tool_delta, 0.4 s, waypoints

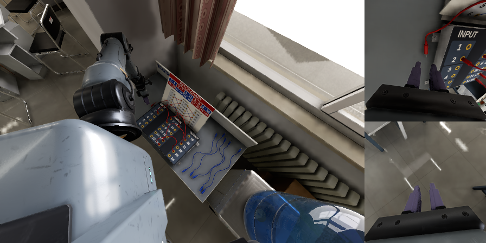R -431 925 -144, -51 86 -9, -29 -7 96, 24. L -294 879 516, 11 92 -38, 60 -37 -71, 24. Base. Head 74 69. Camera 1745, 0 93 36, 100 0 0

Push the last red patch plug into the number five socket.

R499500500 L525500522512478462500 B500500500 E499500
